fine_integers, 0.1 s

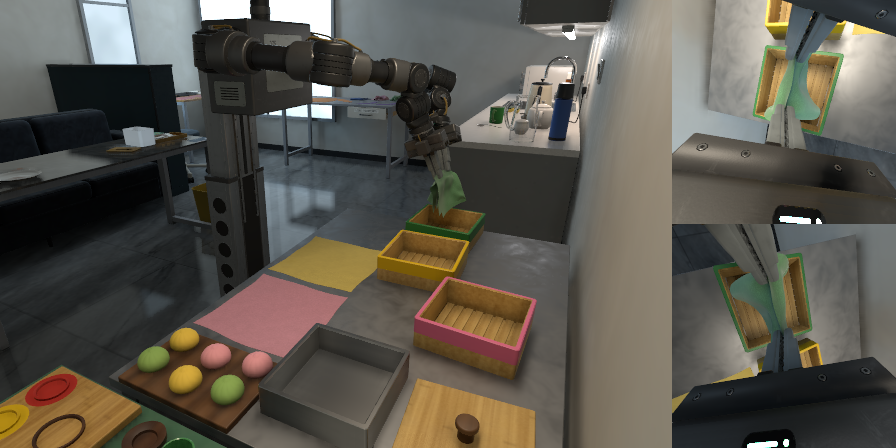R 664 -40 213, 36 13 -92, 93 -6 36, 3. L 668 42 213, 31 -38 -87, -93 6 -36, 2. Base. Camera 951 -1242 548, -42 82 -38, 89 45 -1
66366,-3960,21252,21114,20310,5323,295,66764,4196,21266,19950,-22767,7887,198,0,0,0

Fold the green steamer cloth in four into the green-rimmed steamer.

69252,-4102,21297,20590,19924,5895,434,69748,4023,21314,19992,-23157,8727,399,0,0,-1
